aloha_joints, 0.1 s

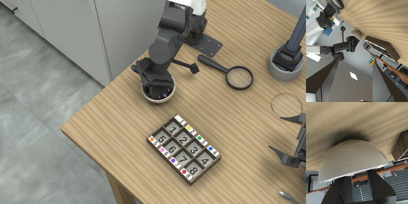R joints 14 -23 150 17 108 32, 323 -266 32, 63 -16 -76, 37 92 10, 32. L joints 10 -13 141 16 20 -22, 274 103 117, 3 -96 -27, 86 16 -48, 75. Camera 819 168 1093, -38 -34 -86, -60 80 -4
[0.183, -0.229, 2.457, 0.275, 0.349, -0.379, 1.00, 0.246, -0.407, 2.619, 0.290, 1.888, 0.558, 0.42]

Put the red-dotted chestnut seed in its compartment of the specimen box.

[0.183, -0.229, 2.457, 0.275, 0.349, -0.379, 1.00, 0.248, -0.406, 2.619, 0.290, 1.891, 0.558, 0.38]
